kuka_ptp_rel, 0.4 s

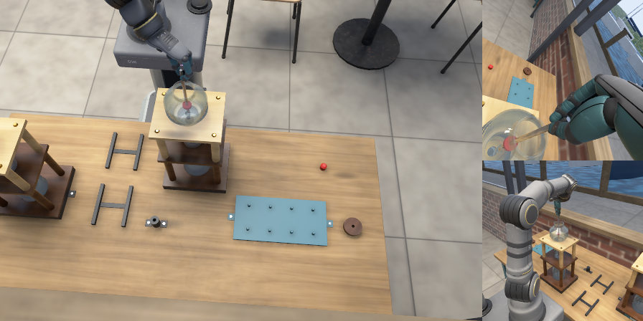R joints -31 1 -17 91 32 61 -56, 449 192 502, 4 5 -100, 50 87 6, 0, tips 11 33 104, 17 43 104, 3 48 106. Torso joints 578. Base. Camera 1016 344 1206, -45 0 -90, -6 100 3

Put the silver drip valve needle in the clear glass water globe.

PTP_REL {A1 0.03, A2 -0.33, A3 0.13, A4 2.23, A5 0.45, A6 -1.67, A7 -1.09}
